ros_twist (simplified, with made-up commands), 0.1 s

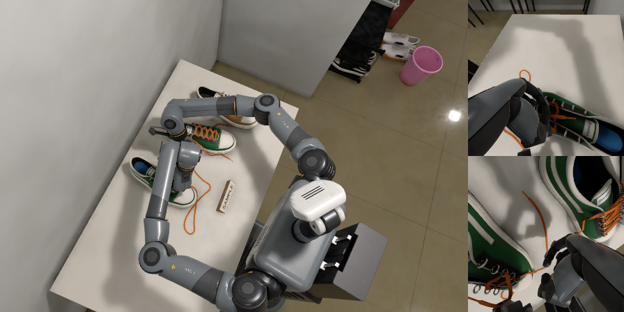R 489 -82 98, -55 72 -42, -17 -59 -79, 3, tips 17 33 108, 25 60 109, 6 44 75, -13 40 67. L 510 -11 114, 52 -9 -85, 63 -63 46, 0, tips 17 -39 108, 24 -51 110, 6 -45 63, -14 -43 56. Base. Camera 238 274 1452, 8 -35 -93, -86 -50 11

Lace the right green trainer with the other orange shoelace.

right_twist: {linear: {x: 0.000, y: 0.000, z: 0.000}, angular: {x: 0.00, y: 0.00, z: 0.00}}
right_gripper: {position: 0.003}
right_thumb: {thumb_x: 0.000, thumb_y: 0.000, thumb_z: 0.000}
right_index: {index_x: 0.000, index_y: 0.000, index_z: 0.000}
right_middle: {middle_x: 0.000, middle_y: 0.000, middle_z: 0.000}
right_ring: {ring_x: 0.000, ring_y: 0.000, ring_z: 0.000}
left_twist: {linear: {x: -0.048, y: 0.010, z: -0.035}, angular: {x: 0.31, y: 0.65, z: 0.59}}
left_gripper: {position: 0.000}
left_thumb: {thumb_x: 0.000, thumb_y: 0.000, thumb_z: 0.000}
left_index: {index_x: 0.000, index_y: 0.000, index_z: 0.000}
left_middle: {middle_x: 0.000, middle_y: 0.000, middle_z: 0.000}
left_ring: {ring_x: 0.000, ring_y: 0.000, ring_z: 0.000}
cmd_vel: {linear: {x: 0.000, y: 0.000}, angular: {z: 0.00}}
